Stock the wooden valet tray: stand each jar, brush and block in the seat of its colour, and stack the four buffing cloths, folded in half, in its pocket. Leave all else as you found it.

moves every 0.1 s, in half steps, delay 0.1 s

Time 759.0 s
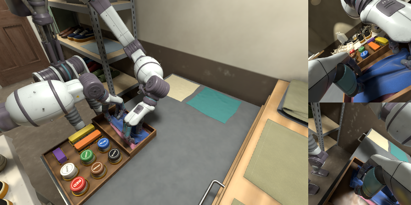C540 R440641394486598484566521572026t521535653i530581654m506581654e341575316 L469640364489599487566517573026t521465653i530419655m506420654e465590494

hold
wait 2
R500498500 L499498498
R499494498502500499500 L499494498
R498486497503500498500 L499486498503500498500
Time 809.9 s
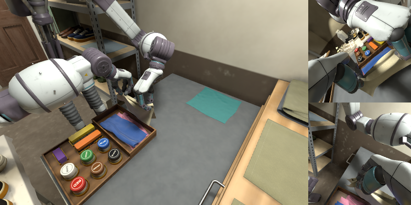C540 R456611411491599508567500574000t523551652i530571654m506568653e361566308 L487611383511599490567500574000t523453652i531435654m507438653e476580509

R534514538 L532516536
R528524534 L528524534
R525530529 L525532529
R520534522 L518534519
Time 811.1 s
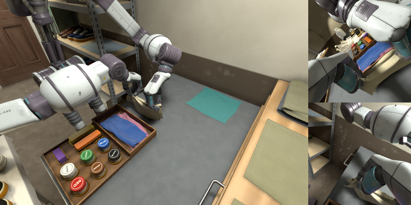C540 R465621421491599508567500574000t523551652i530571654m506568653e372574317 L496621392512599490567500574000t523453652i531435654m507438653e475578519

hold
hold
hold
hold
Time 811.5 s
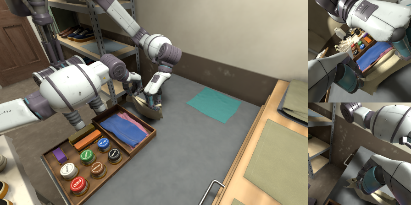C540 R465621421491599508567500574000t523551652i530571654m506568653e372574317 L496621392512599490567500574000t523453652i531435654m507438653e475578519

hold
hold
hold
hold
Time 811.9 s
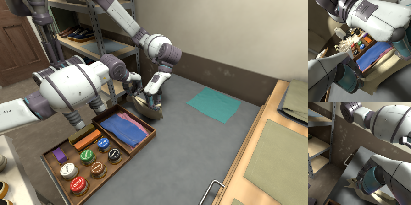C540 R465621421491599508567500574000t523551652i530571654m506568653e372574317 L496621392512599490567500574000t523453652i531435654m507438653e475578519

hold
R500502500 L499504498
R499506498 L498508497
R495512496 L493514493
R493514493 L489518488
R488516486 L482516481501500502500
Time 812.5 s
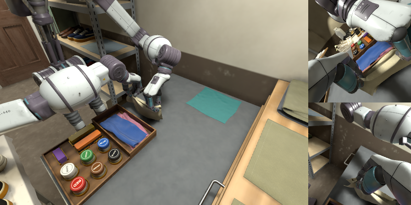C540 R464622420491599508567500574000t523551652i530571654m506568653e371574317 L495623391512599490567500574000t523453652i531435654m507438653e474579518

R482514478 L478512476
R477510474 L475508471501500502500
R476506476 L474506469501502502500
R477504474500502500500 L474504469
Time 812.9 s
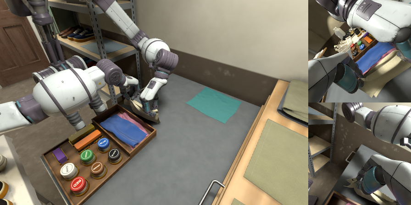C540 R461625416491599508567500574000t523551652i530571654m506568653e366573315 L491625386511599490567500574000t523453652i531435654m507438653e473581514

R477504474 L474504469501504502500
R477504474500504500500 L472506471501504502500
R476504476499504498500 L474504469501506502500
R476506476497506500500 L472506471502506503500
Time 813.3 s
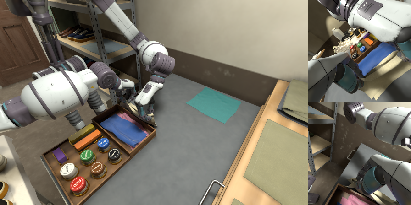C540 R456626411492599508568500573000t523551652i530571654m506568653e360571312 L486626380510599491569500572000t523453652i531435654m507438653e473583508

R476506476496506498500 L474508469502506503500
R477508477498506497500 L476514473503506505500
R477510477497506495500 L476516473503506505500
R478514476495506496500 L474518474505506507500
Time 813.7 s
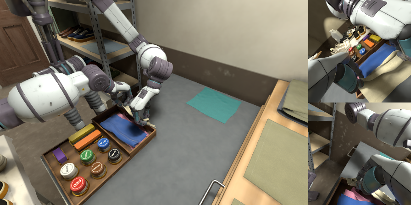C540 R452627406494600507571500570000t523551652i530571654m506568653e352569309 L480628375506600493572500569000t523453652i531435654m507438653e472584502

R480514478495506496500 L476518473503504505500
R479518480495506496500 L477520474502504506500
R479520480495506496500 L477520474500506507500
R479520480496506498500 L477518474501506509500
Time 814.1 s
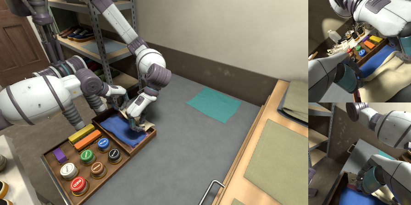C540 R448630402497600503574500567000t523551652i530571654m506568653e345567308 L475632369502600495574502567000t523453652i531435654m507438653e472585495

R481520479498506497500 L479518473501506509500
R481520479497506495500 L476516473499506508500e486510466
R481522479495506496500 L476514473499506508500
R485516481496506498500 L477510477497506507500
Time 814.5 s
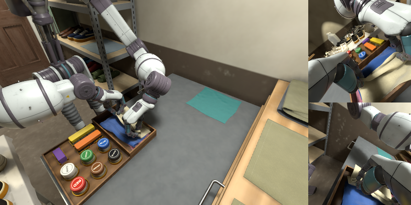C540 R444634398499600501577500564000t523551652i530571654m506568653e338566308 L470635364496600495577507563000t523453652i531435654m507438653e470587488

R488514486 L483508480498504504500
R493508490499502498500 L487508485498502504500
R494506495500502500500 L490504490
hold
